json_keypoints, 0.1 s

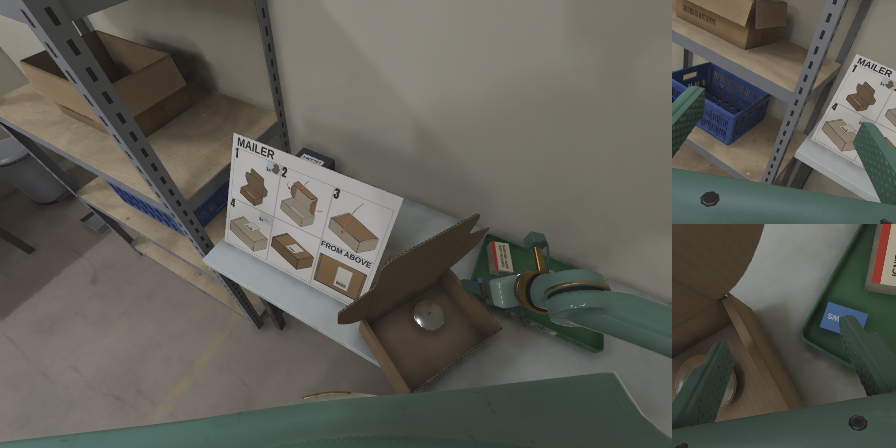R 338 -352 117, 54 7 -84, 11 -99 -1, 78. L 196 492 326, 98 -16 -10, -15 -99 6, 110. Base. Camera 102 -7 693, 58 -6 -81, -10 -100 0
{"right": {"points": [273.9, -359.8, 218.0, 332.9, -302.9, 117.4, 343.6, -400.5, 116.5]}, "left": {"points": [78.2, 510.7, 338.1, 186.4, 427.9, 330.3, 205.9, 556.2, 322.4]}, "base": [0.0, 0.0, 0.000]}

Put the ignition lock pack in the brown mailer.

{"right": {"points": [298.9, -396.4, 214.7, 366.0, -349.4, 114.1, 361.4, -447.5, 113.2]}, "left": {"points": [78.2, 510.6, 338.2, 186.4, 427.8, 330.3, 205.9, 556.1, 322.4]}, "base": [0.1, -0.3, 0.000]}
